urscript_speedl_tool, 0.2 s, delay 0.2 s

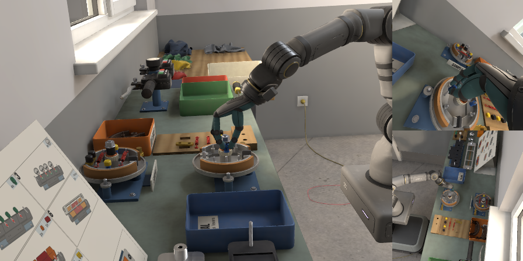R 49 358 904, -8 99 -14, -96 -4 28, 5, tips 13 30 104, 20 47 106, 5 47 105. Base. Camera 463, -2 34 94, 100 5 0

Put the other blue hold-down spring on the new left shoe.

speedl(in_tool([0.000, 0.000, 0.000, 0.00, 0.00, 0.00]), a=5)
rq_move(255)
set_thumb([0.000, 0.000, 0.000])
set_index([0.000, 0.000, 0.000])
set_middle([0.000, 0.000, 0.000])
set_base([0.000, 0.000, 0.00])
